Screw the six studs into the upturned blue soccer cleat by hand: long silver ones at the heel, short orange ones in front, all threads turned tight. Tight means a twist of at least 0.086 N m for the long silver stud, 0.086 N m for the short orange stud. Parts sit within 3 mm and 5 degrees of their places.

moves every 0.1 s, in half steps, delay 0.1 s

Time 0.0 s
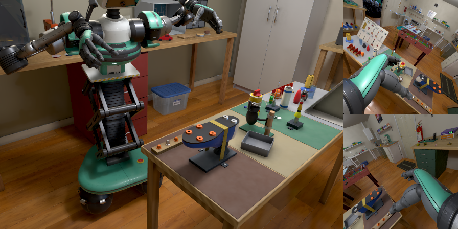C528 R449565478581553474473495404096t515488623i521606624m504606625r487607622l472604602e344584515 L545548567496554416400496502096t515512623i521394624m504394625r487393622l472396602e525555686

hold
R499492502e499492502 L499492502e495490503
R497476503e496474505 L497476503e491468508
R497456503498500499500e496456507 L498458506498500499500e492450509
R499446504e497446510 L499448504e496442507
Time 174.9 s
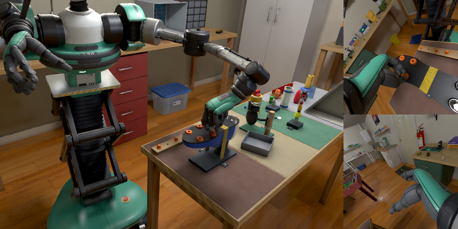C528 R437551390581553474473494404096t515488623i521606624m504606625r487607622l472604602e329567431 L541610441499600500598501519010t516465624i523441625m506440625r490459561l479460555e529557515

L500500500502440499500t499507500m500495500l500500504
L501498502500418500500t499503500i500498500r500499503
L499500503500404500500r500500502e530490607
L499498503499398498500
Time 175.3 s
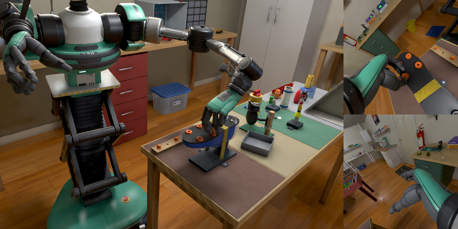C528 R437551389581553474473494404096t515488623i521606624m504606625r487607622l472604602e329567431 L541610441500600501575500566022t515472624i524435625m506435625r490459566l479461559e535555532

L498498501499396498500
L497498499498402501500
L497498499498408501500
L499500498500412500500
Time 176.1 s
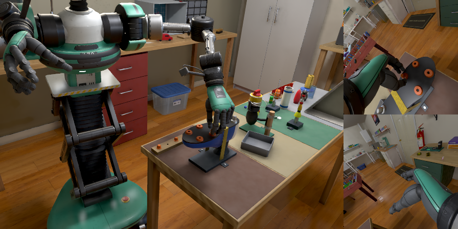C528 R437551390581553474473494404096t515488623i521606624m504606625r487607622l472604602e329567431 L541610441499600500453499588021t515472624i524435625m506435625r490460566l479461559e537550547

L501500497499444498500
hold
hold
hold
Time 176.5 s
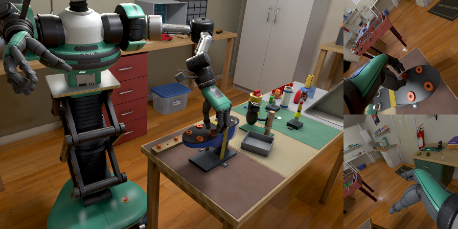C528 R437551389581553474473494404096t515488623i521606624m504606625r487607622l472604602e329567431 L541610441500600500433500574021t515472624i524435625m506435625r490460566l479461559e537551544

hold
L500500500500498500500t500499500m500501500
L500500500501496502500t500495500i500504500m500505500
hold
L501498502500502500500m500505500
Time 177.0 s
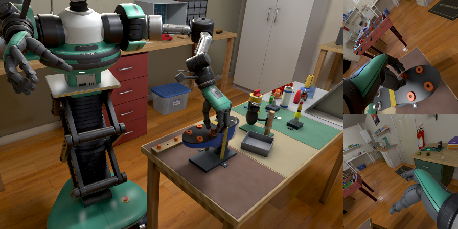C528 R437551389581553474473494404096t515488623i521606624m504606625r487607622l472604602e329567431 L541610441499600500431499573017t515469624i524437625m506438625r490460566l479461559e537551543

L499498503499516498500t500496500i500504500m500505500
L499500503500530500500t500496500i500504500
L498500501500550500500i500504500m500500499
L499500503500568500500t501496498i499501499m500504498
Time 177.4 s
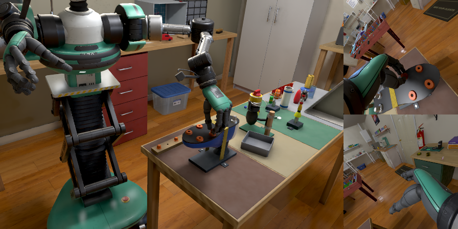C528 R437551389581553474473494404096t515488623i521606624m504606625r487607622l472604602e329567431 L541610441500600500440500580009t515465624i524441625m506441626r490460566l479461559e537551545

L499500503500578500500t502486495i499504498m499508496r500500497l500500498
L503500501498582501500t502478490i498508496m499513494
L502500499498586501500t501480492l501500497
L502500499498586501500t499487495i499504499m500510496r500500497e500506476
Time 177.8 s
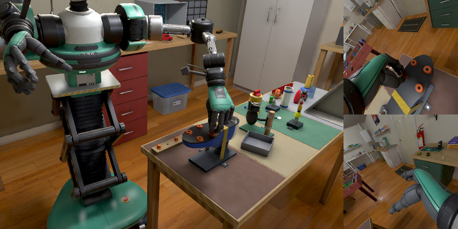C528 R437551390581553474473494404096t515488623i521606624m504606625r487607622l472604602e329567431 L541610441500600501488499599003t517461623i523445624m506442625r490460564l479460558e537552549

L502500499500588500500t498489496m500509496l500500498
L502500499500594500500i500502500r500500497l500500498
L500500500500596500500t497492497i500501500m500507497l500500498
L500500500500592500500t495495498i500499500m500505498r499499498l500499498
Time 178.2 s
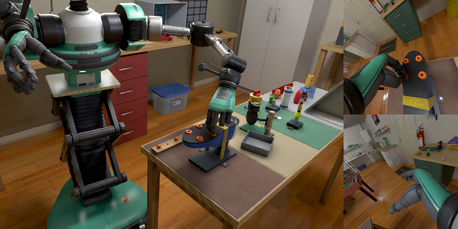C528 R437551390581553474473494404096t515488623i521606624m504606625r487607622l472604602e329567431 L541610442500600500556500583002t518461623i523445624m506443625r491460561l479460555e536556537

L500500500500584500500
L500502500500578500500e476500410
L498502501500570500500t492495498i500502499m500504498r500499501l500500501
L498502501502564499500
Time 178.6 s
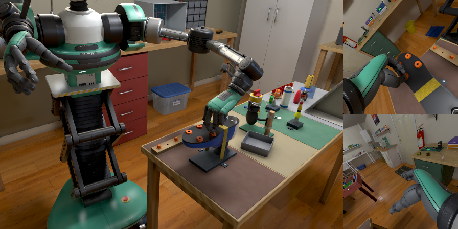C528 R437551390581553474473494404096t515488623i521606624m504606625r487607622l472604602e329567431 L542610441499600499590501544003t519461623i523443624m506444625r490459559l478459554e533557524

L498502501504550498500t498494498
L496502502504526498500t499498499i500499500m500501499
hold
L497502503502502499500t496498499r500501501l501501501
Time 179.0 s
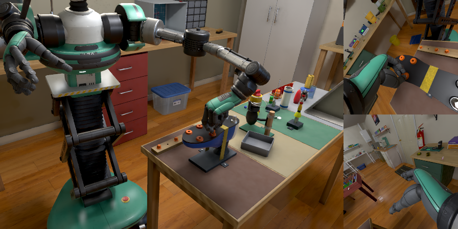C528 R437551389581553474473494404096t515488623i521606624m504606625r487607622l472604602e329567431 L542610441499600499599501512002t519461623i523444624m506445624r490458560l478460555e528557512

hold
hold
L500500500500500500500
hold
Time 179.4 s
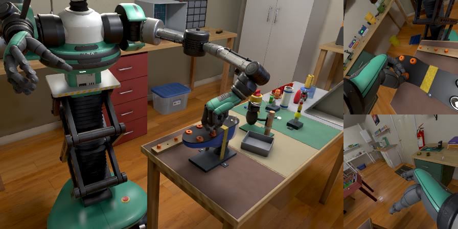C528 R437551390581553474473494404096t515488623i521606624m504606625r487607622l472604602e329567431 L542610441499600499599501511003t518462623i523443624m506445624r490459561l479461556e528557512

Lt498497500r500500501l500500501
L498500501
Lt498498499
L498500501502498499500t498501500i500498501m500497501r500500501l500500501
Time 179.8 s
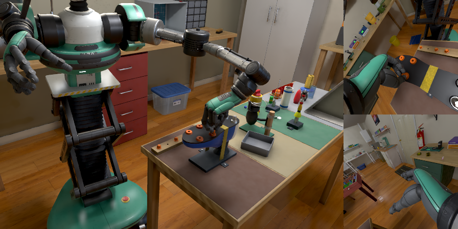C528 R437551390581553474473494404096t515488623i521606624m504606625r487607622l472604602e329567431 L542609441499600498599501511003t518462623i523443624m506445624r490459562l479461556e528557512

L497500503504496498500t497506500i500495501m500493501r500500502l500500502
L497500503504490498500t497509501i500493501m500491501
L498500501502478499500t498509501m500493501r500500502l500500502
L500500500500456500500t499505501r500500502
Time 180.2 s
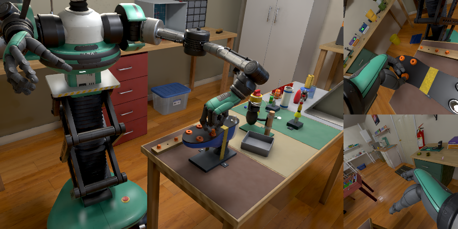C528 R437551389581553474473494404096t515488623i521606624m504606625r487607622l472604602e329567431 L541610441500600500598500519018t515470624i523436625m506436625r490460564l478461558e529557515

L501500502500436500500
L502500504500422500500l501500501e531496591
L499498503500414500500
L498498501498412501500
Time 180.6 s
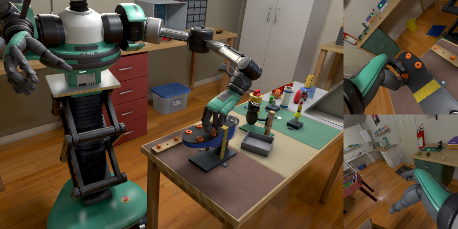C528 R437551390581553474473494404096t515488623i521606624m504606625r487607622l472604602e329567431 L542610442500600501575499566021t515472624i523435625m506435625r490460566l479461560e535556532

L497500499498410501500
L498500501500410500500e507480567
L498500501498422501500
L497498499498454501500
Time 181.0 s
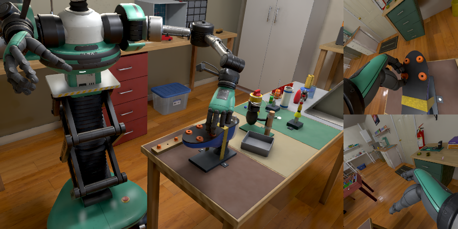C528 R437551390581553474473494404096t515488623i521606624m504606625r487607622l472604602e329567431 L541610441500600500524500597021t515472624i523435625m506435625r490460566l479461560e537553546

hold
hold
L500500500500500500500
hold
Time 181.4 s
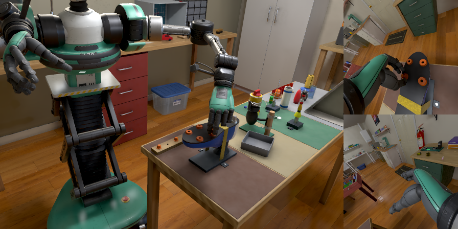C528 R437551389581553474473494404096t515488623i521606624m504606625r487607622l472604602e329567431 L541610441499600500516500599021t515472624i523435625m506435625r490460566l479461560e537553547

hold
L501500502500488500500t500496500i500503500m500504500
L501502502500478500500t500494500i500504500m500505500
L501500502500476500500m500505500
L500500500500482500500t500495500i500504500m500505500
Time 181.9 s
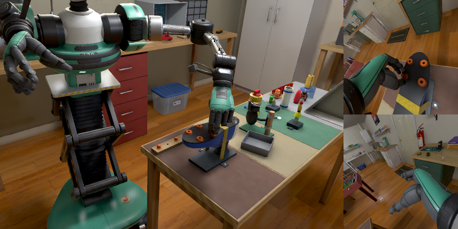C528 R437551390581553474473494404096t515488623i521606624m504606625r487607622l472604602e329567431 L541610441499600500509500600016t515469624i523438625m506438626r490460566l479461560e537553548

L500498500500500500500t500496500i500504500
L498500501500524500500t500499500i500502501m500501500
L500500500500550500500t501492497i500502499m500504497r500500499l500500499
L501502502500568500500t501489496i499503498m500506497r500500497l500500497
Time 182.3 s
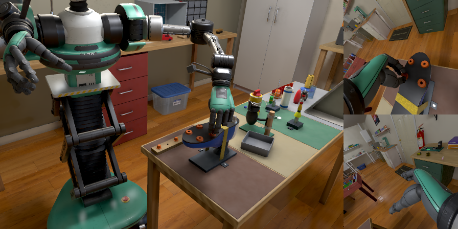C528 R437551390581553474473494404096t515488623i521606624m504606625r487607622l472604602e329567431 L541610442499600500508500600009t515465625i524442625m506441626r490460566l479461560e537553548

L500500500500580500500e497510451
L500500500500588500500t500489496i499503498m500506497r500500497
L498500501500588500500t499485494i499506498m500509496r500500497l501499498
L498500501498584501500t497489496i500504499m500506497l501499498
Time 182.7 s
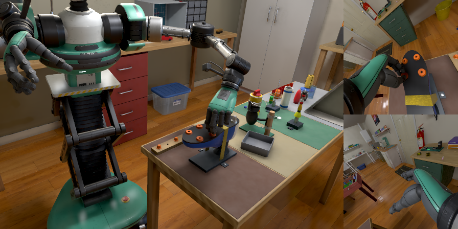C528 R437551390581553474473494404096t515488623i521606624m504606625r487607622l472604602e329567431 L542610442500600500565500576004t518462623i523443624m506443625r490460563l479461557e535556535

L498500501500578500500t496490496r500500497l500499498
L500500500500574500500t494489496l500500498e471498414
L500500500500566500500t494488495m500506497r500499498l500500498
L498500501499556498500t493487495m500507497
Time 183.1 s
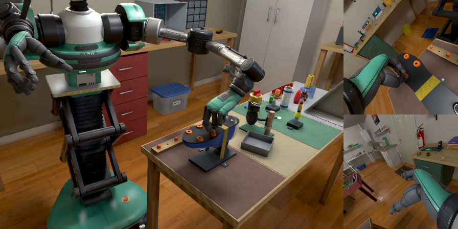C528 R437551389581553474473494404096t515488623i521606624m504606625r487607622l472604602e329567431 L542610442499600500595501531002t520461623i523445624m506443624r490460560l479460554e530557518

L498500501501534497500t492487495i499503499
Lt496489496i499502499m500505498
Lt495495498i500499500m500502499
Lt494498500i500498501m501500500r499500501l500500501
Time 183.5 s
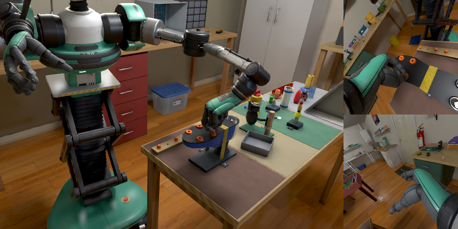C528 R437551389581553474473494404096t515488623i521606624m504606625r487607622l472604602e329567431 L542610441499600500599501511001t522461623i523445624m506444624r490459559l479460553e528557512

L498498501500500500500r499500502l500500502
hold
Lr500500502l500501502
Lt496496498
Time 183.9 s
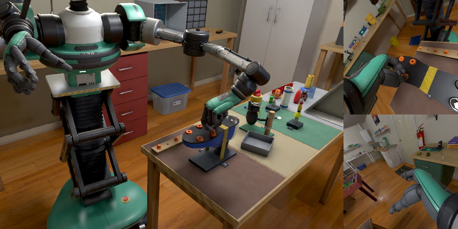C528 R437551390581553474473494404096t515488623i521606624m504606625r487607622l472604602e329567431 L541609442498600499599502511004t520463624i523443625m506444624r490459561l478460556e527557512

hold
L501502497r500500501
Lt499498500
L502502499501498497500t500500501r500500499
L502500499501492497500t500501500i500499500m500499500r500500499
L502500499501484497500t499502500i500498500m500498500
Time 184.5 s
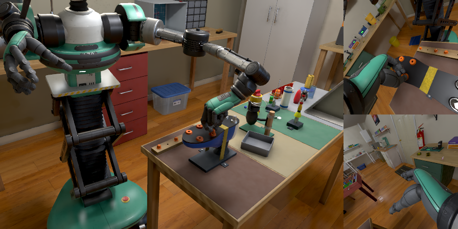C528 R437551390581553474473494404096t515488623i521606624m504606625r487607622l472604602e329567431 L541609442498600500599502513005t521463624i523443625m506444624r490459561l478461556e528557513

L501502502501468497500t499503500i500497500m500497500
L501502502501448497500t499504500i500496500m500496500
L501500502500426500500t496507500i500495500m500494500r500500502l500500501
L500500500500408500500t495507500l500500502e530492607
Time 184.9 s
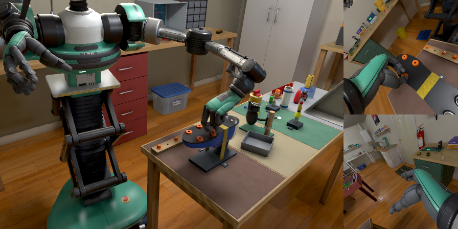C528 R437551389581553474473494404096t515488623i521606624m504606625r487607622l472604602e329567431 L541610442500600501589500546014t520467624i523438625m507439624r490459562l478461556e533558525

L500500500500396500500t496504501i501497501m500496501
L498500501500394500500t498501500r500500502l501500502
L498498501497420499500r500500502
L497498499496460500500
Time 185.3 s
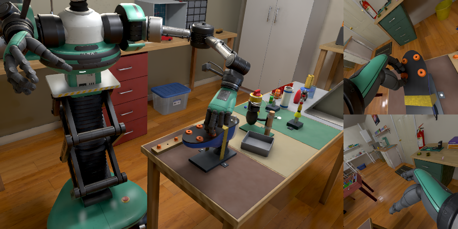C528 R437551390581553474473494404096t515488623i521606624m504606625r487607622l472604602e329567431 L541610442500600501540499592021t516471624i524435626m507435625r490459564l479461559e537555543

Lt499500500r500500501l500500501
Lr500501501
Li500502500m500501500
L501498502500490500500t500495500i500506500m500505500
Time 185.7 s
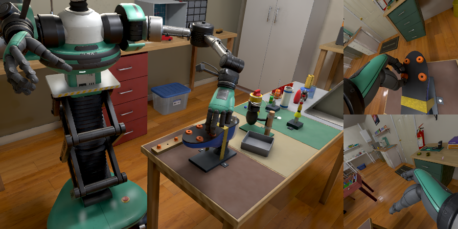C528 R437551389581553474473494404096t515488623i521606624m504606625r487607622l472604602e329567431 L541610441499600500535501594021t515471624i524436626m507435625r490460566l478461559e537555545

L501498502502474499500i500506500
L500498500500466500500i500506500m500505500
L500500500500466500500t500496500m500505500e500486515
L500500500500484500500t500496500m500504500
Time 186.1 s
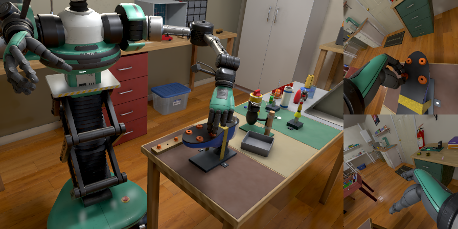C528 R437551390581553474473494404096t515488623i521606624m504606625r487607622l472604602e329567431 L541610441499600500518500598011t515467624i524442626m507440626r490460566l478461559e537554547

L500500500500510500500t500494498i499504498m499503498
L501500502500538500500t501488495i498507497m499506496r500500497l501500497
L501502502500560500500t501492497i499504498m500504497
L500500500500572500500t500491497i499504499m500505498r500500497
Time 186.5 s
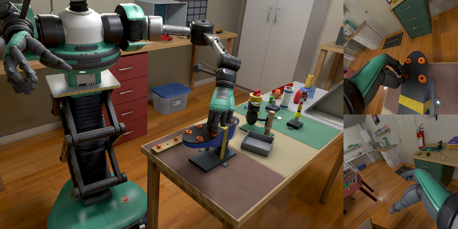C528 R437551390581553474473494404096t515488623i521606624m504606625r487607622l472604602e329567431 L541610442500600500536500593005t516463623i523445625m506442625r490460564l479461557e537554544

L500500500500576500500t499494498r500500497l501499498
L500500500500578500500t498497499i500502499m500502499l500500498
L501500502500580500500t497498499r500499498l500499498e483504422
L503500501500580500500t496498499
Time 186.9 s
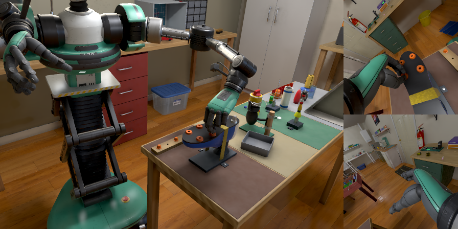C528 R437551390581553474473494404096t515488623i521606624m504606625r487607622l472604602e329567431 L541610442499600500580500560004t518463623i524445625m506443624r490460561l479460555e535557531

L502500499500576500500m500501500r500499500l500500501
L500502500500568500500m500503499r500500501
L500502500500560500500t495498499i500501500
L500502500499542498500m500502499r500500501
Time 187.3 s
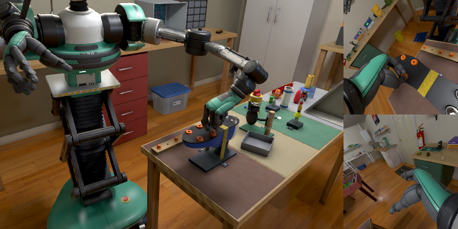C528 R437551390581553474473494404096t515488623i521606624m504606625r487607622l472604602e329567431 L541610442499600500598501520004t517463623i523446624m506443624r490459561l478460556e530557517

L500502500501520497500m500501500
hold
hold
hold
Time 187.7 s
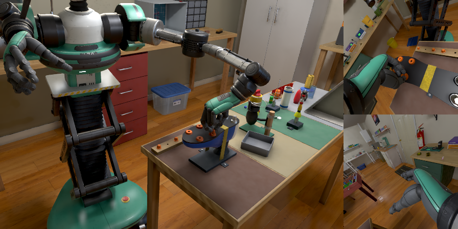C528 R437551390581553474473494404096t515488623i521606624m504606625r487607622l472604602e329567431 L541610442499600500600501506003t515463623i524446624m506443624r490459562l478460556e526557510

Lt499499500
L502500499500496500500t501500500
L502500499500488500500t500501500i500499500m500499500
L500500500500480500500t500502500i500498500m500498500
L501500502501462497500t499503500i500497500m500497500e526496552
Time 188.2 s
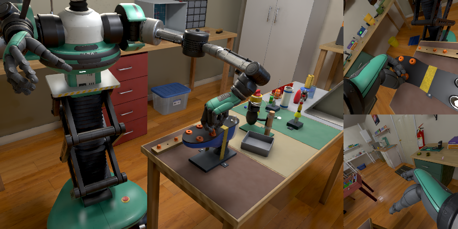C528 R437551389581553474473494404096t515488623i521606624m504606625r487607622l472604602e329567431 L541610442499600500599501513005t516464623i524446624m506442624r490459562l478460556e528557513

L501500502502440499500t499504500i500496500m500496500
L501500502500422500500
L498500501498410501500t500501500m500498500e532494602
L498498501497406499500i500499500
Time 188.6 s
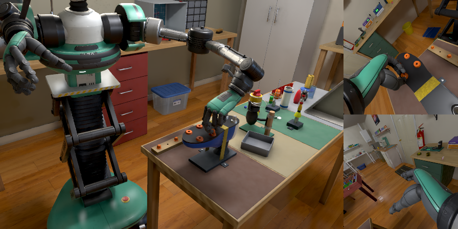C528 R437551389581553474473494404096t515488623i521606624m504606625r487607622l472604602e329567431 L542610442500600501585500553012t515468623i524442624m506439624r490459562l478460556e533557525

L498498501499406498500t500499500i500499500
L498500501500406500500t500501501i500496501m500498501r500500502l500500501
L497500499498412501500t500502501i500495501l500500502
L497498499496442502500t500503501m500498501l501501502
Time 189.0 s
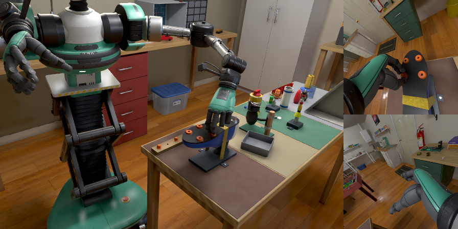C528 R437551390581553474473494404096t515488623i521606624m504606625r487607622l472604602e329567431 L541610442500600501526499597016t515468624i524438625m506437625r490459563l478460557e537554546

Li500497500r500500502l500500502
L500500500500496500500m500499500
Li500499500r500500502l500500501
Lt500501500
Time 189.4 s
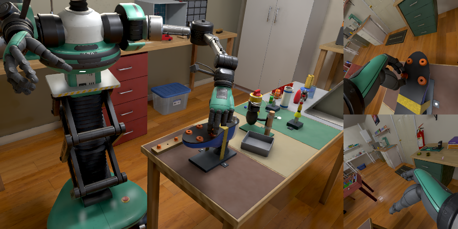C528 R437551389581553474473494404096t515488623i521606624m504606625r487607622l472604602e329567431 L541610442499600500516500599020t515470624i524436625m506436625r490459565l478461559e537554548

L500498500t500497500i500501501m500503500
L500498500500498500500t500495500i500503500m500505500
L500498500500496500500i500504500e500492500
Lt500496500i500505500m500505500
L500500500500500500500t500496500i500504500
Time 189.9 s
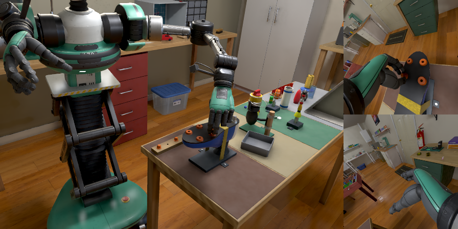C528 R437551390581553474473494404096t515488623i521606624m504606625r487607622l472604602e329566431 L541610442500600500514500599012t516466624i524439625m506440625r490459566l478461559e537553548

L500500500500514500500t500499500m500501500
L500500500500530500500t500493498i499502499m500503498r500500499
L500502500500550500500t501489496i499504498m500506497r500500497l501500497
L500502500500564500500m500505497
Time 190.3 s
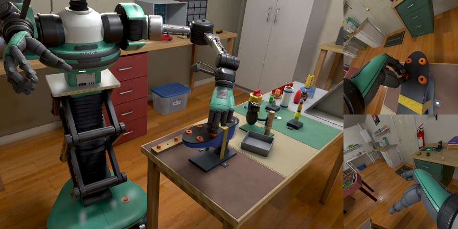C528 R437551390581553474473494404096t515488623i521606624m504606625r487607622l472604602e329566431 L541610442500600500528500596007t516464624i523442625m506442625r490459565l478461559e537554545

L498500501500564500500t500488496i499505498m500507497r500500497
L498500501500558500500t499486495i499506499m500509497r500500497l501500498
L498500501500562500500t498487496i499505499m500508498l500500498e492504440
L500500500500574500500t496493498i500502500m500505499r500500497l500500498
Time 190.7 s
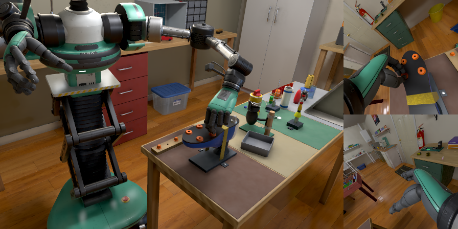C528 R437551389581553474473494404096t515488623i521606624m504606625r487607622l472604602e329566431 L542610442500600500567500574003t518462624i523444625m506443625r491460561l479461556e535556534

L501502502500576500500m500504498r499499498l500499499
L501502502500572500500t494493497i500502499l500499499
L500502500502566499500
L500502500502556499500t492492497
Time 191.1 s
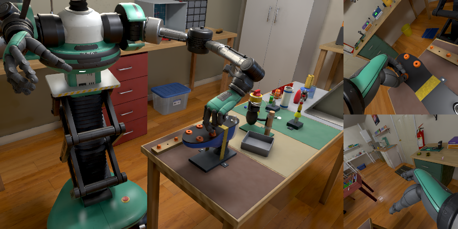C528 R437551389581553474473494404096t515488623i521606624m504606625r487607622l472604602e329566431 L541610442499600499593501537002t520461624i523444625m506444625r490459559l479460554e532557522

L500502500502534499500t496491497i500502499m500505498r500499499
hold
L499502503t494496499i500501500m500502499
Lt493497499i500499500r500500501l500500501
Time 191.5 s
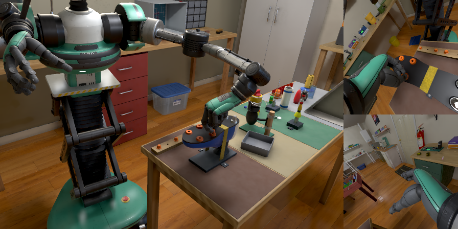C528 R437551389581553474473494404096t515488623i521606624m504606625r487607622l472604602e329566431 L541610441498600500599502511000t522460623i523445624m505445625r490458559l479460554e527557511

Lm501502499r500501502
L500498500500500500500
Lt494495498i500501500l501500501
hold
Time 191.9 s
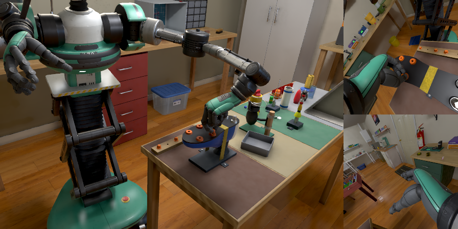C528 R437551389581553474473494404096t515488623i521606624m504606625r487607622l472604602e329566431 L541610441498600500599502511002t522461623i523444624m506444625r490459560l478460555e527557511

Lt493496499
L498498501500500500500
hold
L500500500
hold
Lr500500501
L501500502t494497499i500499500m500501499l500500501
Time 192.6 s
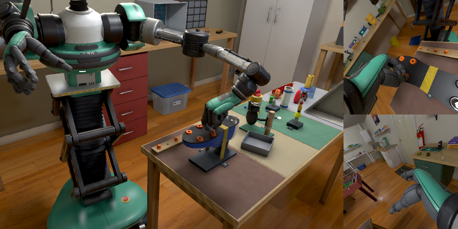C528 R437551390581553474473494404096t515488623i521606624m504606625r487607622l472604602e329566431 L541610441498600500599502511002t522461624i523445624m506444625r490459561l479460555e527557511

L501502502501498497500t493503500i500495501m500497500r500500502l500500502
L501502502501492497500t493508500i500492501m500492500r500501503l500501504
L499500503501486497500t493510501i500492501m500492501r500501503
L499500503500470500500t495509501m500493501r500501503
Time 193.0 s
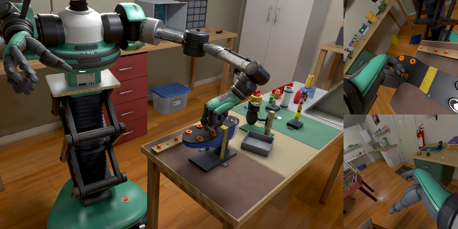C528 R437551390581553474473494404096t515488623i521606624m504606625r487607622l472604602e329566431 L541610442499600500599501515012t517466624i523439625m506439625r490460564l479460558e528557513

L501500502500448500500t498504500r500500502
L501500502500430500500t500501500m500499500
L499498503500416500500e530494598
L498498501500410500500
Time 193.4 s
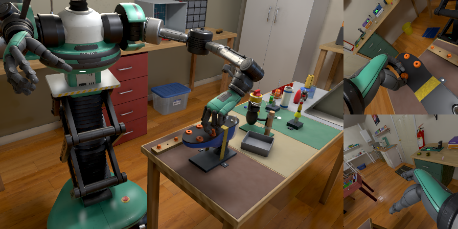C528 R437551389581553474473494404096t515488623i521606624m504606625r487607622l472604602e329566431 L542610442500600501581500558021t515471624i523436625m506435625r490460566l479461559e534558530

L498498501500408500500
L497500499499408498500
L499500498497408499500
L497500499496430502500e502482539
